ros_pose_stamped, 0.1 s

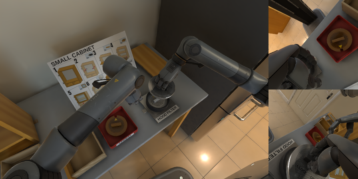R 542 -68 146, 12 8 -99, -38 93 3, 7, tips 17 35 123, 25 59 125, 6 58 125, -13 57 121. L 547 125 182, 60 -12 -79, 78 28 55, 38, tips 17 -20 124, 26 -74 125, 6 -74 125, -15 -74 121. Base. Camera 194 233 745, 53 -21 -82, -38 -92 -1
right_pose: {position: {x: 0.5424, y: -0.0681, z: 0.1459}, orientation: {x: -0.191, y: 0.979, z: 0.026, w: 0.067}}
right_gripper: {position: 0.0069}
right_thumb: {thumb_x: 0.0171, thumb_y: 0.0349, thumb_z: 0.1229}
right_index: {index_x: 0.0246, index_y: 0.0588, index_z: 0.1246}
right_middle: {middle_x: 0.0056, middle_y: 0.0577, middle_z: 0.1248}
right_ring: {ring_x: -0.0134, ring_y: 0.0566, ring_z: 0.1210}
left_pose: {position: {x: 0.5466, y: 0.1250, z: 0.1815}, orientation: {x: 0.583, y: 0.745, z: 0.144, w: 0.291}}
left_gripper: {position: 0.0376}
left_thumb: {thumb_x: 0.0165, thumb_y: -0.0199, thumb_z: 0.1236}
left_index: {index_x: 0.0260, index_y: -0.0740, index_z: 0.1248}
left_middle: {middle_x: 0.0056, middle_y: -0.0740, middle_z: 0.1248}
left_ring: {ring_x: -0.0150, ring_y: -0.0744, ring_z: 0.1208}
base: {forward: 0.0000, left: 0.0000, turn_left: 0.000}

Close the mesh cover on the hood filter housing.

right_pose: {position: {x: 0.5292, y: -0.0507, z: 0.1208}, orientation: {x: -0.240, y: 0.971, z: 0.010, w: 0.012}}
right_gripper: {position: 0.0000}
right_thumb: {thumb_x: 0.0232, thumb_y: 0.0790, thumb_z: 0.0968}
right_index: {index_x: 0.0216, index_y: 0.0288, index_z: 0.1083}
right_middle: {middle_x: 0.0056, middle_y: 0.0397, middle_z: 0.1140}
right_ring: {ring_x: -0.0135, ring_y: 0.0505, ring_z: 0.1188}
left_pose: {position: {x: 0.5486, y: 0.1654, z: 0.1979}, orientation: {x: 0.561, y: 0.721, z: 0.213, w: 0.347}}
left_gripper: {position: 0.0449}
left_thumb: {thumb_x: 0.0165, thumb_y: -0.0166, thumb_z: 0.1236}
left_index: {index_x: 0.0265, index_y: -0.0771, index_z: 0.1248}
left_middle: {middle_x: 0.0056, middle_y: -0.0772, middle_z: 0.1248}
left_ring: {ring_x: -0.0155, ring_y: -0.0776, ring_z: 0.1208}
